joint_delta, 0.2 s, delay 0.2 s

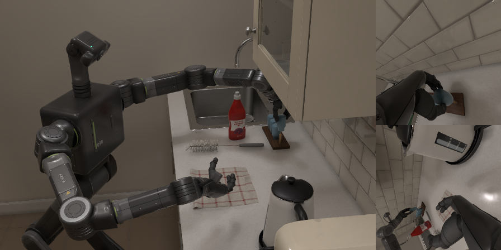R joints 70 42 -66 85 124 -47 86, 552 -42 1090, -14 98 15, 56 21 -80, 64, tips 15 7 124, 24 86 125, 7 87 125, -10 40 66, -21 39 60. L joints 96 46 -86 58 54 -85 69, 630 482 1052, 0 0 -100, -53 -85 0, 30, tips 14 -22 124, 24 -68 125, 6 -66 126, -10 -43 56, -22 -41 51. Torso joints 306. Base. Camera 965 -1215 1875, -37 82 -45, 92 39 -4

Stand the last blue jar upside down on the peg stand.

R499500500499500500498499t500500500i500500500m500500500r500500500l500500500 L473511482518501529529485t502483496i499507498m500509497r500500500l500500500 T501 B500500500
